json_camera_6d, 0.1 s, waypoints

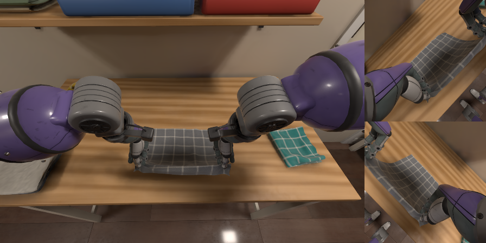R 111 110 409, 9 90 43, -19 -41 89, 0, tips 15 39 125, 21 53 126, 4 51 127, -13 47 122. L -115 110 408, -9 90 43, -18 41 -89, 0, tips 14 -42 124, 22 -52 126, 4 -49 124, -13 -47 122. Base. Head 0 52. Camera 1316, 0 -62 -78
{"right": {"position": [0.111, 0.110, 0.409], "rotation": [-0.978, 0.166, -0.130, -0.188, -0.411, 0.892], "gripper": 0.000, "thumb": [0.015, 0.039, 0.125], "index": [0.021, 0.053, 0.126], "middle": [0.004, 0.051, 0.127], "ring": [-0.013, 0.047, 0.122]}, "left": {"position": [-0.115, 0.110, 0.408], "rotation": [0.979, 0.160, -0.125, -0.181, 0.411, -0.893], "gripper": 0.000, "thumb": [0.014, -0.042, 0.124], "index": [0.022, -0.052, 0.126], "middle": [0.004, -0.049, 0.124], "ring": [-0.013, -0.047, 0.122]}, "base": [0.000, 0.000, 0.000], "head": [0.001, 0.899]}

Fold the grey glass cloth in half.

{"right": {"position": [0.111, 0.122, 0.411], "rotation": [-0.978, 0.164, -0.132, -0.186, -0.383, 0.905], "gripper": 0.000, "thumb": [0.019, 0.071, 0.110], "index": [0.019, 0.034, 0.117], "middle": [0.005, 0.038, 0.120], "ring": [-0.013, 0.047, 0.122]}, "left": {"position": [-0.115, 0.124, 0.411], "rotation": [0.979, 0.156, -0.128, -0.180, 0.385, -0.905], "gripper": 0.000, "thumb": [0.019, -0.070, 0.111], "index": [0.019, -0.032, 0.117], "middle": [0.005, -0.042, 0.121], "ring": [-0.013, -0.047, 0.122]}, "base": [0.000, 0.000, 0.000], "head": [-0.008, 0.896]}
